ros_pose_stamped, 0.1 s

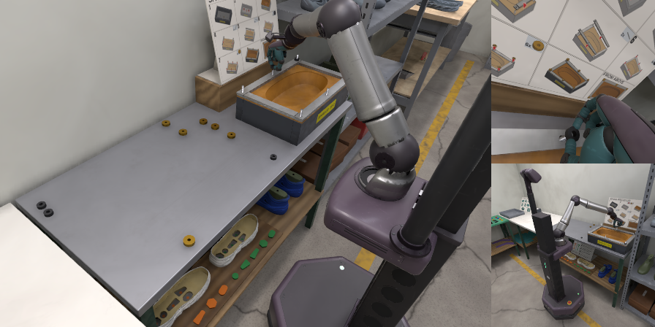R 619 -328 956, 3 -3 -100, 87 -50 5, 8, tips 18 30 106, 18 62 108, 7 44 65, -10 42 57, -22 41 52. Base. Camera 0 777 1509, 42 -65 -64, -81 -59 7
pose: {position: {x: 0.6195, y: -0.3276, z: 0.9562}, orientation: {x: 0.865, y: 0.500, z: 0.007, w: 0.022}}
gripper: {position: 0.0075}
thumb: {thumb_x: 0.0182, thumb_y: 0.0304, thumb_z: 0.1063}
index: {index_x: 0.0179, index_y: 0.0616, index_z: 0.1075}
middle: {middle_x: 0.0067, middle_y: 0.0443, middle_z: 0.0647}
ring: {ring_x: -0.0101, ring_y: 0.0419, ring_z: 0.0574}
little: {little_x: -0.0216, little_y: 0.0408, little_z: 0.0522}
base: {forward: 0.0000, left: 0.0000, turn_left: 0.000}

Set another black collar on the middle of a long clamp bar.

pose: {position: {x: 0.6195, y: -0.3276, z: 0.9534}, orientation: {x: 0.865, y: 0.501, z: 0.007, w: 0.022}}
gripper: {position: 0.0036}
thumb: {thumb_x: 0.0176, thumb_y: 0.0322, thumb_z: 0.1051}
index: {index_x: 0.0183, index_y: 0.0569, index_z: 0.1050}
middle: {middle_x: 0.0067, middle_y: 0.0443, middle_z: 0.0646}
ring: {ring_x: -0.0102, ring_y: 0.0421, ring_z: 0.0571}
little: {little_x: -0.0213, little_y: 0.0408, little_z: 0.0521}
base: {forward: 0.0000, left: -0.0001, turn_left: -0.001}
